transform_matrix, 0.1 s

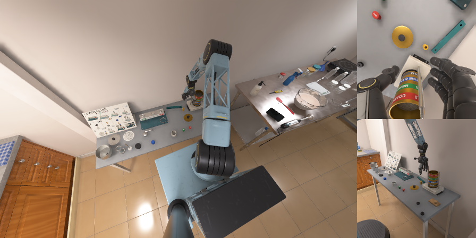R 750 -265 208, 0 0 -100, 93 38 0, 78, tips 0 -55 176, 30 42 178, 0 46 178, -30 43 178. Camera 4 176 1202, 48 -20 -85, -39 -92 0
matrix: -0.377 0.926 0.003 0.750 0.926 0.377 0.000 -0.265 -0.001 0.003 -1.000 0.208; gripper: 0.078; thumb: 0.000 -0.055 0.176; index: 0.030 0.042 0.178; middle: 0.000 0.046 0.178; ring: -0.030 0.043 0.178

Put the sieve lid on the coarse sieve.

matrix: -0.382 0.924 0.002 0.718 0.924 0.382 0.002 -0.246 0.001 0.003 -1.000 0.163; gripper: 0.060; thumb: 0.000 -0.045 0.176; index: 0.030 0.037 0.178; middle: 0.000 0.036 0.178; ring: -0.030 0.038 0.178
